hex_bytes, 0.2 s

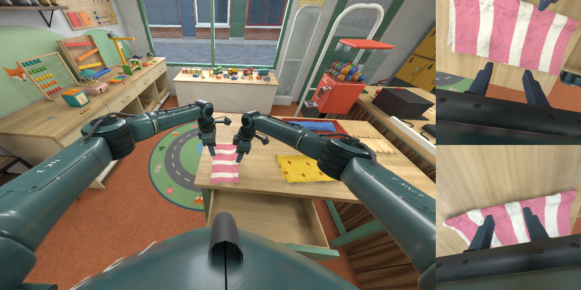R 97 521 466, -15 99 1, -7 0 -100, 50. L -21 483 474, 16 99 -1, -5 0 -100, 51. Base. Head 2 44. Camera 1367, 0 69 72, 100 0 0

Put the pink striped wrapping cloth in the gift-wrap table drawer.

7F97E68958008008008BD80080080080080080088F800800800800800
